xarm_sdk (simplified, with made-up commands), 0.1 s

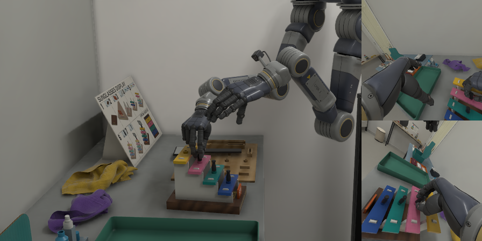R 565 208 952, 12 27 -96, 49 82 29, 9, tips 15 31 124, 24 56 126, 6 55 125, -10 43 56, -22 42 51. L 512 352 1100, 46 -15 -87, -80 -49 -34, 96, tips 15 12 123, 21 -106 124, 4 -106 125, -13 -107 122, -28 -104 102. Base. Camera 751 1622 1438, -9 -96 -26, -99 11 -4
right.set_servo_cartesian([564.5, 208.4, 952.5, 162.9, -1.8, 149.7])
right.set_gripper_position(84)
right.move_thumb(14.6, 31.4, 124.4)
right.move_index(24.1, 56.4, 125.8)
right.move_middle(5.6, 55.2, 125.0)
right.move_ring(-10.1, 43.2, 55.8)
right.move_little(-22.0, 42.1, 51.1)
left.set_servo_cartesian([511.9, 352.1, 1099.7, -158.8, -20.6, -66.1])
left.set_gripper_position(850)
left.move_thumb(15.0, 12.0, 123.1)
left.move_index(21.1, -105.6, 124.2)
left.move_middle(4.0, -106.2, 125.3)
left.move_ring(-12.6, -106.9, 121.5)
left.move_little(-28.1, -104.4, 102.2)
base.move(0.0, 0.0, 0.0)

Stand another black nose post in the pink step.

right.set_servo_cartesian([564.6, 208.4, 952.5, 162.9, -1.8, 149.7])
right.set_gripper_position(181)
right.move_thumb(14.6, 26.4, 124.4)
right.move_index(25.1, 66.4, 125.8)
right.move_middle(5.6, 65.2, 125.0)
right.move_ring(-10.1, 42.2, 57.8)
right.move_little(-22.0, 41.1, 52.1)
left.set_servo_cartesian([511.9, 352.0, 1099.7, -158.8, -20.6, -66.1])
